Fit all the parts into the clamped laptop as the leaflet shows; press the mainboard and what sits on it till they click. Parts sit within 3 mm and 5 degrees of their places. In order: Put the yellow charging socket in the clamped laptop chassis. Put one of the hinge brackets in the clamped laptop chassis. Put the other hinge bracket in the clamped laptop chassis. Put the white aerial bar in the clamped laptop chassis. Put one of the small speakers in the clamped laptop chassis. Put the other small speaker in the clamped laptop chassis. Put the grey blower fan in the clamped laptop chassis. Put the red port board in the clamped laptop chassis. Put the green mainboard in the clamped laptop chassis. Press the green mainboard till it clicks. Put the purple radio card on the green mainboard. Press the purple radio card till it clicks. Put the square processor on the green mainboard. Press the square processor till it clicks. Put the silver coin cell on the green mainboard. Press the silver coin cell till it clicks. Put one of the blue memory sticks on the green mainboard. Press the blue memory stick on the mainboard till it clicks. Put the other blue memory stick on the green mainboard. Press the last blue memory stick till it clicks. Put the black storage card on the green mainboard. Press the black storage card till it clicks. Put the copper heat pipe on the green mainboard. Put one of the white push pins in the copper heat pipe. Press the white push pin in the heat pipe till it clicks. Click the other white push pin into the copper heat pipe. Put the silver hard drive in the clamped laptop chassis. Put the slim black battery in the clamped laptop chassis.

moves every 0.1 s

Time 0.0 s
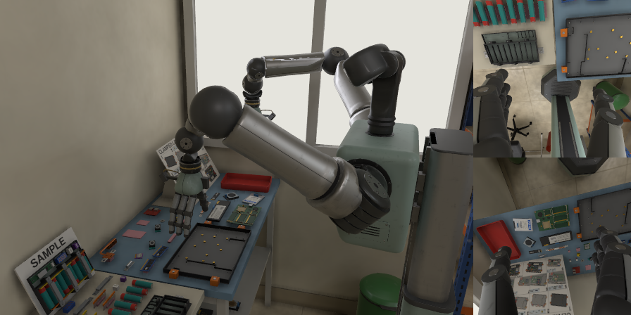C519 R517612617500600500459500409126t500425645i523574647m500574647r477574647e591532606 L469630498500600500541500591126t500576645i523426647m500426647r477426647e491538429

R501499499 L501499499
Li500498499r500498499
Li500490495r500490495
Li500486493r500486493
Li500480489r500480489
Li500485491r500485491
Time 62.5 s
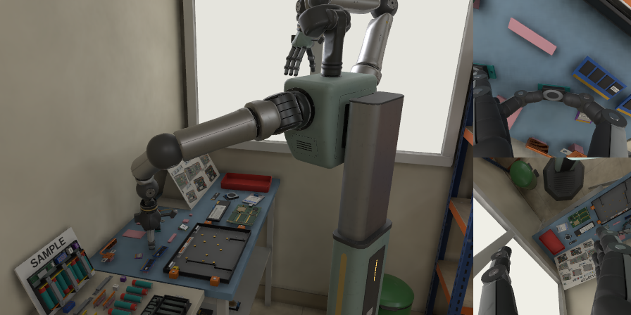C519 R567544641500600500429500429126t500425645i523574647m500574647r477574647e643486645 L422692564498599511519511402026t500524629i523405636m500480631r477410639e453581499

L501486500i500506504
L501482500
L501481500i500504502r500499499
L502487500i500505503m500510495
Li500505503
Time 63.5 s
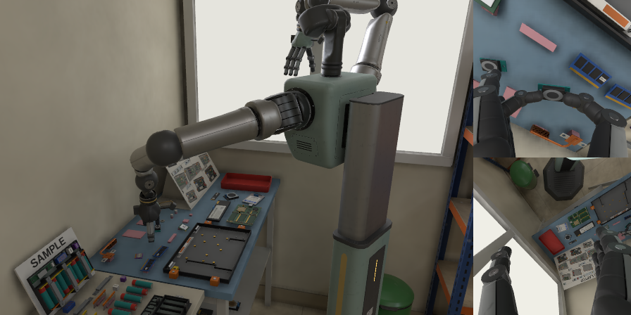C519 R566544641500600500430500429126t500425645i523574647m500574647r477574647e642486645 L423684562498599511520511403026t500524629i523417644m500480631r477416643e454578495

B490493545
B488492550
B489493545
B493496530
hold
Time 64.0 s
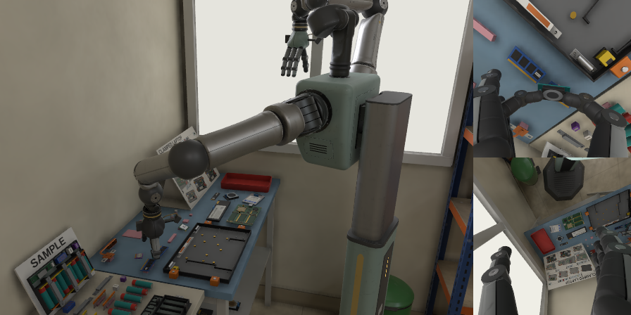C519 R561544635499600500442500419126t500425645i523574647m500574647r477574647e634486651 L431684535496599510535511407026t500524629i523418644m500480631r477416643e472578474

hold
hold
hold
hold
hold
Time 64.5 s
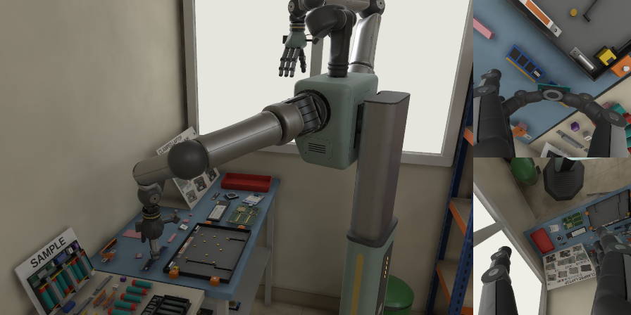C519 R559544636500600500442500419126t500425645i523574647m500574647r477574647e634486652 L430684535496599510535511407026t500524629i523418644m500480631r477416643e471578474

hold
hold
hold
L509498498499506501500
L518496494499514501500
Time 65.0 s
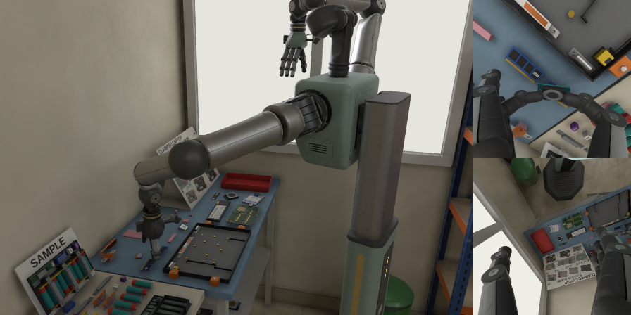C519 R559544636500600500442500419126t500425645i523574647m500574647r477574647e634486652 L430684535496599510534511406026t500524629i523418644m500480631r477416643e472578474

R504499499 L522497492498525502500
L523498492497534503500
L523499493497539503500
L522499494497539503500
L522500494496539502500
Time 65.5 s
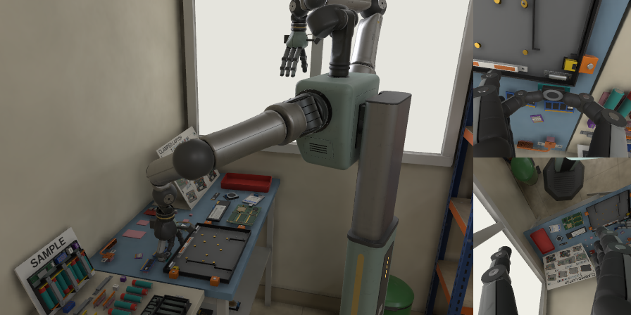C519 R560544636500600500442500419126t500425645i523574647m500574647r477574647e634486651 L443684531496600507471506404026t500524629i523418644m500480631r477416643e475576468

L522500493496539502500
L523499492497539502500
L523499493497539502500
L522499493496540501500
L522500493496540500500
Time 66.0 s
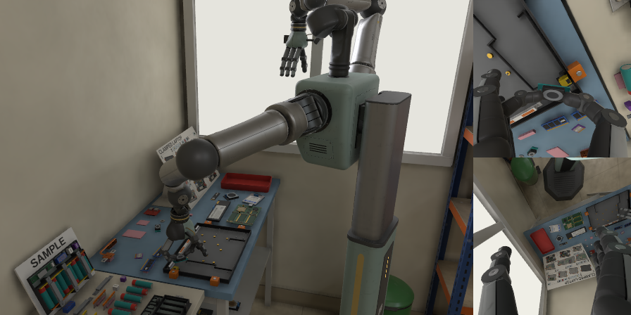C519 R560544636500600500442500419126t500425645i523574647m500574647r477574647e634486651 L455684527496600503414498449026t500524629i523418644m500480631r477416643e478575465

L522500493497539500500e502495496
L523500493497540500500
L522499493497539500500
L523499493497539500500
L523499493497539500500
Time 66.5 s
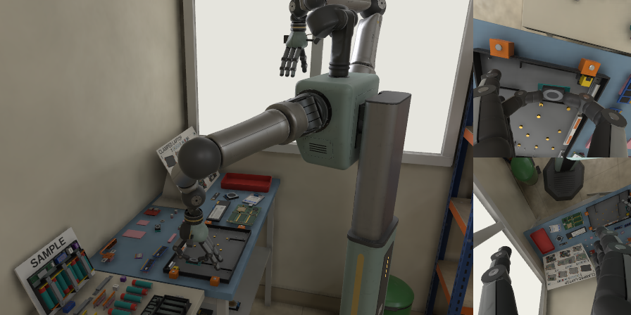C519 R560544636500600500442500419126t500425645i523574647m500574647r477574647e634486651 L466684524497600499402497521026t500524629i523418644m500480631r477416643e480573462

L523500493497539499500
L522500493497539499500
L522499493497540498500
L523499493497540498500
L523500493497540498500
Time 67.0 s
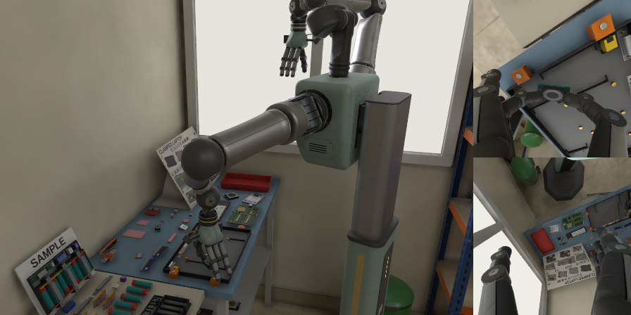C519 R560544636500600500442500419126t500425645i523574647m500574647r477574647e634486651 L477684520497600496436501577026t500524629i523418644m500480631r477416643e481573460

L523500493497540498500
L522500493497539497500
L522503493497539497500
L519506494497537497500e496502505
L513510496498528498500e496504507
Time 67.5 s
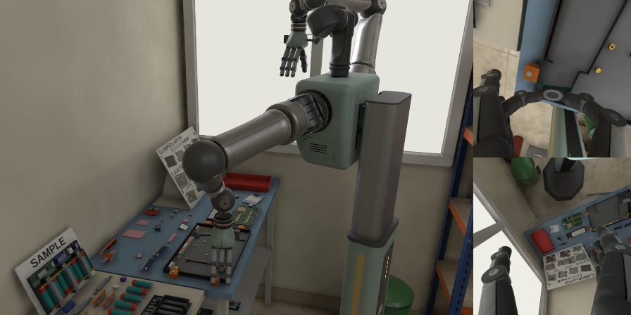C519 R560544636500600500442500419126t500425645i523574647m500574647r477574647e634486652 L489686516498600492511509599026t500524629i523418644m500480631r477416643e481574460

L506511499499517499500
L503508499499507499500
hold
L501499500500500500500
hold
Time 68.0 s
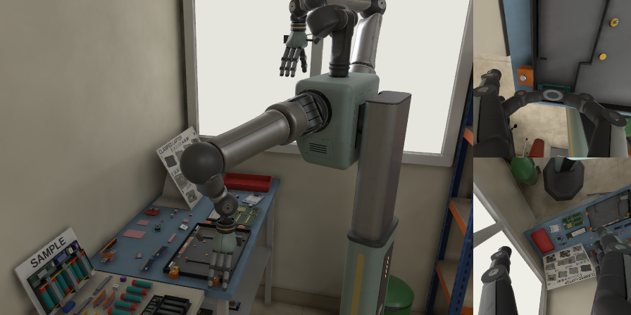C519 R560544636500600500442500419126t500425645i523574647m500574647r477574647e634486652 L491690516498600491527510596026t500524629i523418644m500480631r477416643e480576462

hold
L502499500
L502500500
L502502500
L501503500500501501500
L501504500
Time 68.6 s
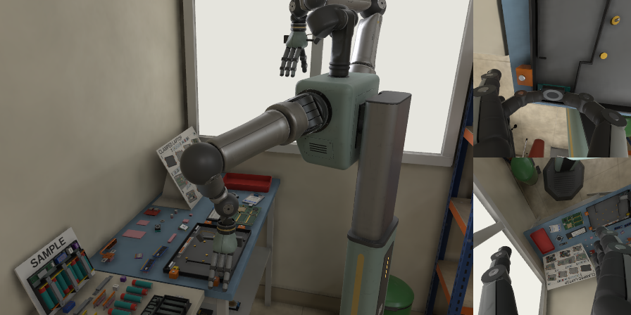C519 R560544636500600500442500419126t500425645i523574647m500574647r477574647e634486652 L491691516497600491527510596026t500524629i523418644m500480631r477416643e480576462

L501503500
L501502500
hold
hold
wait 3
L501499499
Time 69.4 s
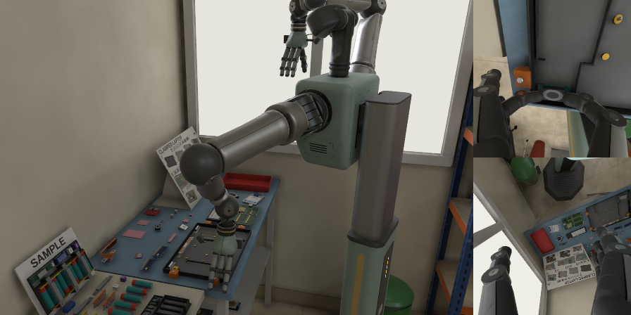C519 R560544636500600500442500419126t500425645i523574647m500574647r477574647e634486652 L491692516497600491527510596026t500524629i523418644m500480631r477416643e480577462

hold
hold
hold
Lt500497499m500506497r500498499
Lt500499500m500501500r500499500
Lt500501500m500499500
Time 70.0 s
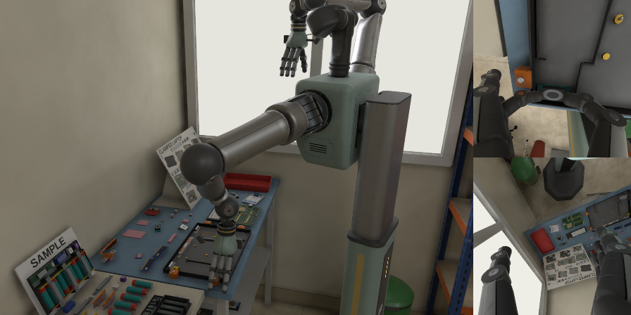C519 R560544636500600500442500419126t500425645i523574647m500574647r477574647e634486652 L491692515497600491527510596026t500524629i523418644m500480631r477415643e480577462

hold
Lt500502500m500498500r500501500
Lt500502500i500499499m500497500r500499500
Lt500505500i500495497m500493500r500497498
Lt500503500i500488492m500492500r500489493
Li500487491m500493500r500489492
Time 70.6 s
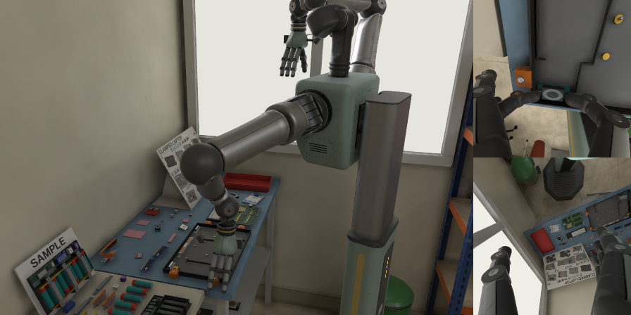C519 R560544636500600500442500419126t500425645i523574647m500574647r477574647e634486652 L491692516497600491527510596035t500528629i523410639m500475630r477409639e480577462

Li500487491m500494500r500488490
Li500490493m500495501r500492493
Li500494495r500491493
L501498499r500494495
L501497500i500497498m500498502
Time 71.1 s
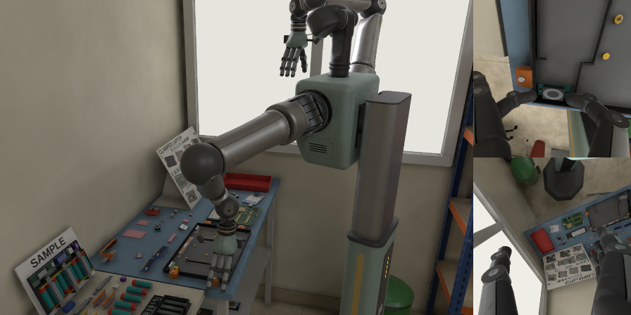C519 R560544636500600500442500419126t500425645i523574647m500574647r477574647e634486652 L491691515497599490527510596040t500529629i523400632m500470630r477400631e480577462

L501494500i500496496m500500501r500497497
L501490500i500498498m500503500r500498498
L502490500i500499499
hold
hold
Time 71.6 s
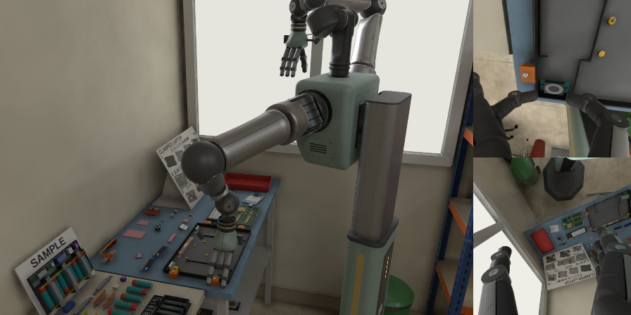C519 R560544636500600500442500419126t500425645i523574647m500574647r477574647e634486652 L491688515497600491527510596038t500529629i523398629m500472631r477398629e481575461

hold
hold
L494498508500495500500t500502500m500499500
L488497516500488501500
L482497523501478502500
L479499526502468503500
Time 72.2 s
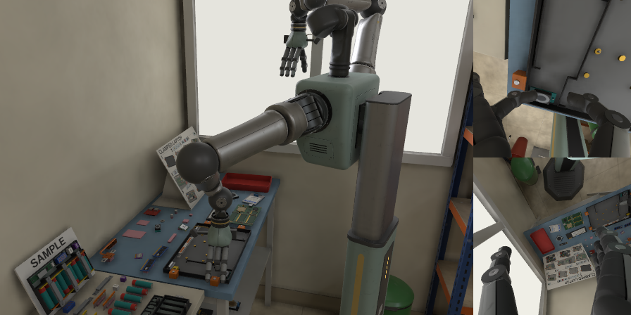C519 R560544636500600500442500419126t500425645i523574647m500574647r477574647e634486652 L485688523497600491503509600041t500530629i523398629m500472631r477398629e478577465

L476499529503462503500
L476499529502461503500
L477499529502461503500e486505524
L477499529502460503500e487504524
L476499529502460503500e489505523
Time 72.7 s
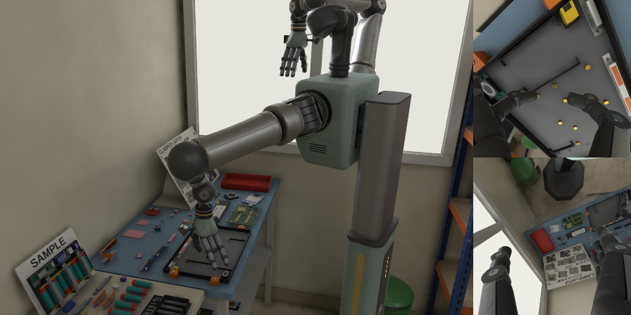C519 R560544636500600500442500419126t500425645i523574647m500574647r477574647e634486651 L471687538498600494435503576041t500531629i523398629m500472631r477398629e471580477

L476499529502461503500e490506523
L476499530502461503500
L477499529502461502500
L477499529503461502500
L477499528503461502500
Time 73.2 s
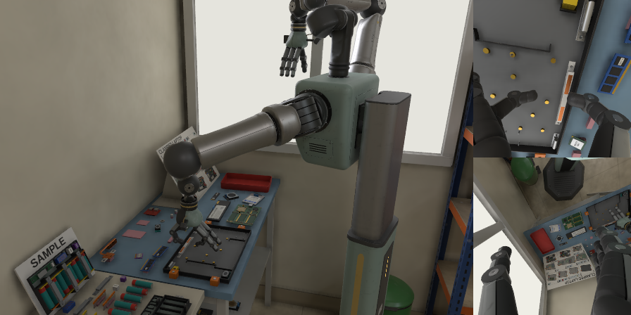C519 R560544636500600500442500419126t500425645i523574647m500574647r477574647e634486651 L457687554498600497401499513041t500531629i523398629m500472631r477398629e466584489

L477499528502461501500
L476499529502461501500
L476499530502461501500
L476499529502461501500
L477499528502461501500e497505529
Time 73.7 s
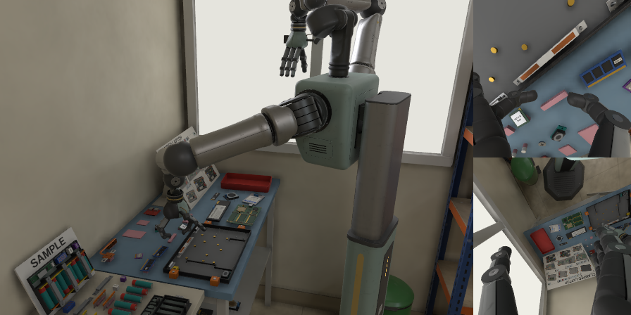C519 R560544636500600500442500419126t500425645i523574647m500574647r477574647e634486651 L443687569499600499418499443041t500531629i523398629m500472631r477398629e463588503

L477500528502461501500e498505530
L476499529502461500500e499505533
L476499529502461500500
L476498529502461500500
L477499528502462500500
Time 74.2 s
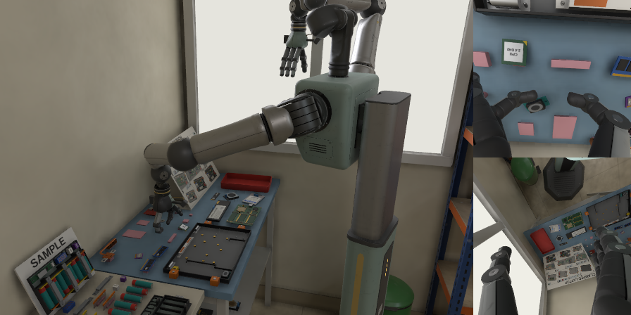C519 R560544636500600500442500419126t500425645i523574647m500574647r477574647e634486652 L430687585500600502478502403041t500531629i523398629m500472631r477398629e463591521

L479499525502466500500
L482500522501470500500
L488502516501480500500
L493503510501490500500
L496502504
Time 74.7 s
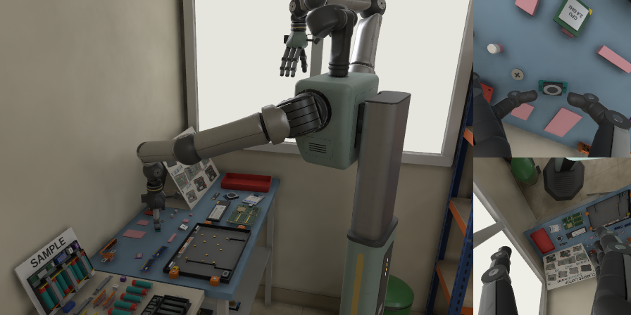C519 R560544636500600500442499419126t500425645i523574647m500574647r477574647e634486651 L422689594500600504517504401041t500531629i523398629m500472631r477398629e465592536

L499500501500499501500
hold
hold
hold
hold
L502504499
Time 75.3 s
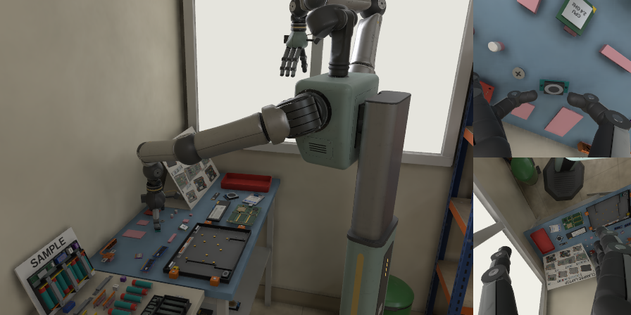C519 R560544636500600500442499419126t500425645i523574647m500574647r477574647e634486652 L422689594499600504517504402041t500531629i523398629m500472631r477398629e465592537

L502508498
L502508498
L502505499
L502502500
hold
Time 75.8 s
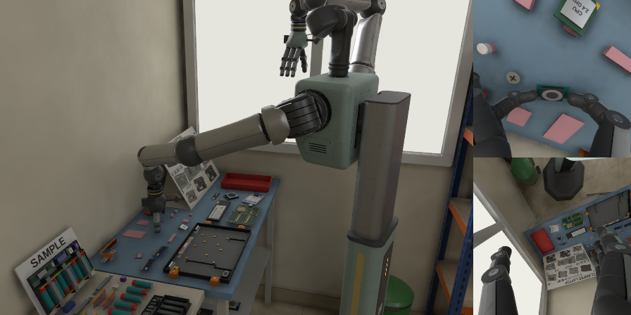C519 R560544636500600500442499419126t500425645i523574647m500574647r477574647e634486652 L422692594499600504517504402041t500531629i523398629m500472631r477398629e466594538

hold
Lt500495500m500504500
Lt500494500m500505500
Lm500505500
Lt500496500m500505500
Lm500505500
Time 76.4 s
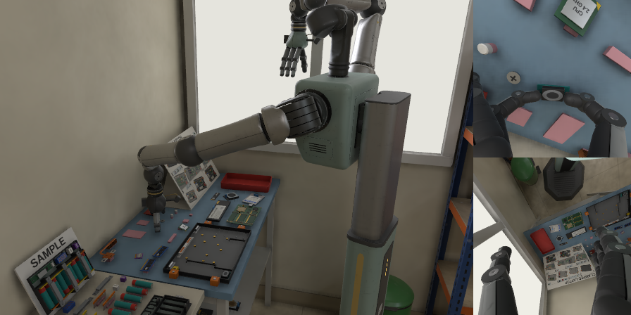C519 R560544636500600500442499419126t500425645i523574647m500574647r477574647e634486652 L422692594499600504517504402030t500525629i523398629m500477631r477398629e466594538

Lt500498500m500505500
Lt500502500m500501500
Lt500500499i500502501m500504498r500502501
Lt500499498i500506505m500504497r500506505
Lt500496499m500506498
